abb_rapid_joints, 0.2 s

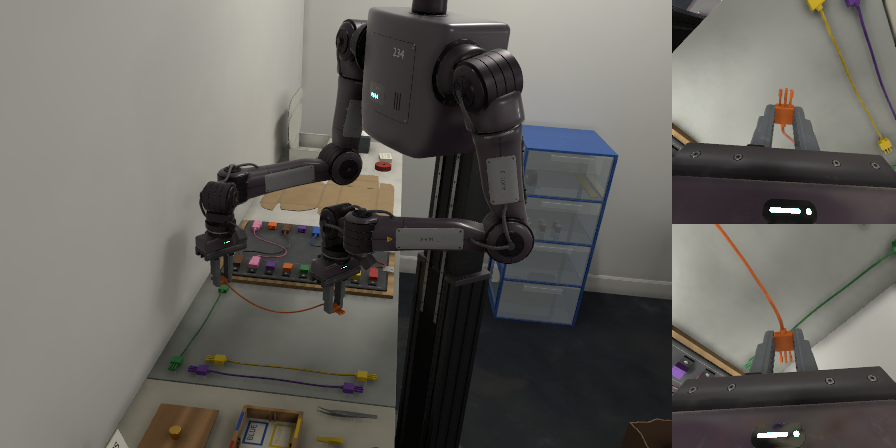R joints 4 0 -1 86 -48 -90 123, 446 -162 106, 0 1 -100, 96 27 0, 21. L joints -15 13 -33 108 -47 -88 7, 257 44 107, 0 0 -100, 96 27 0, 21. Torso joints 935. Base. Camera 846 1079 852, -45 -79 -42, -88 47 6
T_ROB_R: MoveAbsJ [3.7,-0.2,-0.7,86.0,-48.0,-89.5,123.1], vmax, fine, tool0;
T_ROB_R: g_MoveTo 20.6;
T_ROB_L: MoveAbsJ [-15.3,12.6,-32.8,108.3,-47.0,-87.8,7.4], vmax, fine, tool0;
T_ROB_L: g_MoveTo 20.6;
Set_torso [934.6];
Set_base [0.0,0.0,0.0];

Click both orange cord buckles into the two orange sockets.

T_ROB_R: MoveAbsJ [1.8,0.1,1.9,88.0,-45.8,-89.5,124.9], vmax, fine, tool0;
T_ROB_R: g_MoveTo 0.0;
T_ROB_L: MoveAbsJ [-13.0,10.9,-34.5,106.0,-49.0,-88.4,4.1], vmax, fine, tool0;
T_ROB_L: g_MoveTo 0.0;
Set_base [-0.1,0.1,0.0];
